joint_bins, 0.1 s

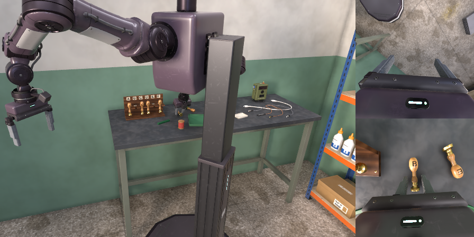R joints -37 46 11 96 -29 -39 -95, 328 -503 17, 31 -24 -92, -61 -79 0, 36. L joints -15 113 -3 111 -64 14 117, 383 447 283, 0 0 -100, 0 100 0, 110. Torso joints 870. Base. Camera -372 871 684, 42 -81 -42, -88 -47 2

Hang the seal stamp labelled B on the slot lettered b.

128 128 128 128 128 128 128 104 128 128 128 128 128 128 128 255 128 128 128 128
